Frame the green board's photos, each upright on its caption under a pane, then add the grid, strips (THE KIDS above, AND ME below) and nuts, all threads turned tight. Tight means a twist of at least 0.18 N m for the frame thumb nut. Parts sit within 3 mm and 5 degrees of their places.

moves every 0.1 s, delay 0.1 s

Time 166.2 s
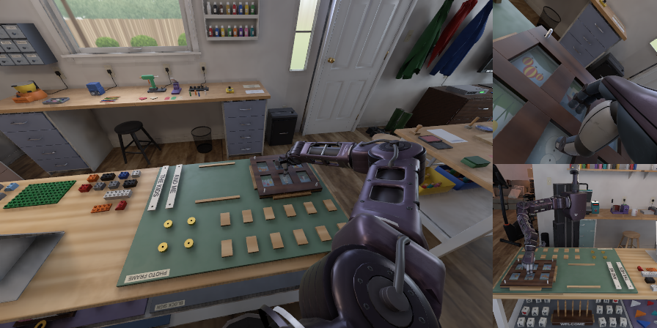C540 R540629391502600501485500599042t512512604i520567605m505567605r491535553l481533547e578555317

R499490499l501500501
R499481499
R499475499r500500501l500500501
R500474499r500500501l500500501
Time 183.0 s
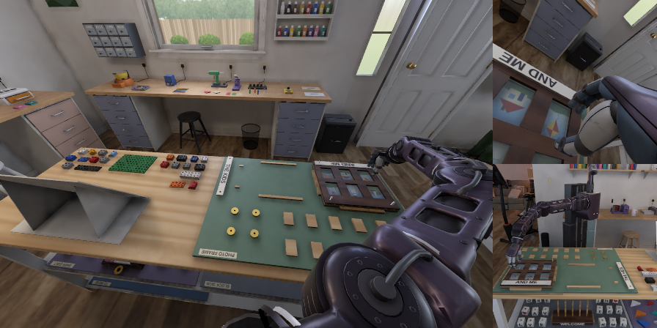C540 R630614378500600500534500594043t513511605i520566605m505567606r492534555l482532550e595555296

R487499500500496500500i500501500m500501500
R475499501500492500500
R460499502500487500500
R449499502500484500500
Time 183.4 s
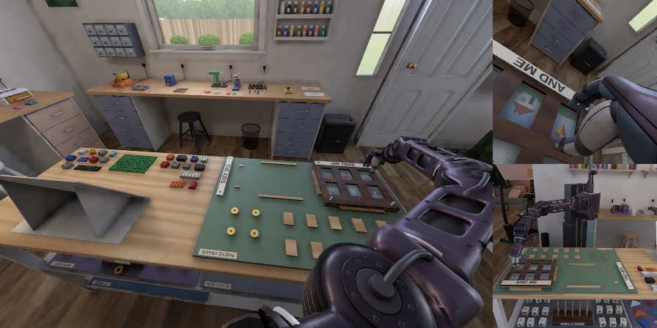C540 R622614378500600500526500597043t513511605i520567605m505568606r492534555l482532550e596553294

R441499504500481500500t500499500
R440499504500480500500
R441500504500480500500
R441500504500480500500
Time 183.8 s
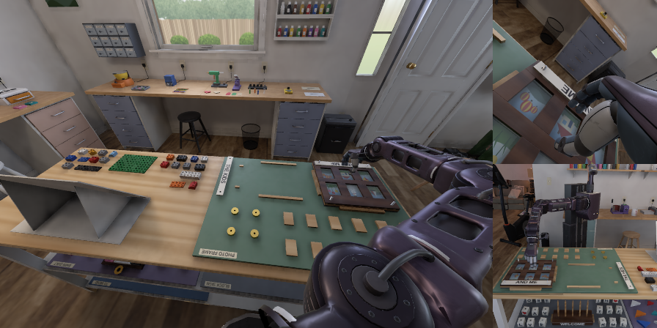C540 R599614380501600500499500600044t513511605i520567605m505568606r492534555l482532550e597552292

R441499504500480501500
R441499504500481501500
R441499504500481500500
R440500504499480500500
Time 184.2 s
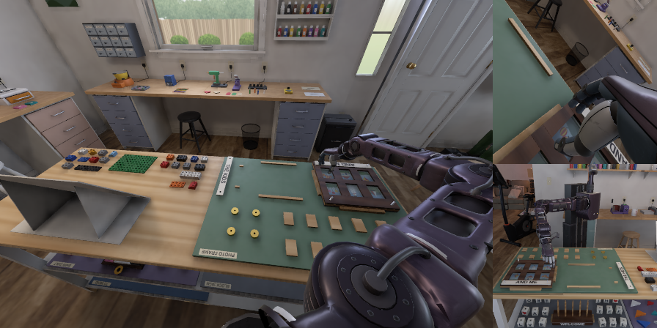C540 R576614381500600500473500596044t513511605i520567605m505568606r492534555l482532550e595552296

R441500504499480500500
R442500503500481500500
R442500503500481500500
R441499503500480501500
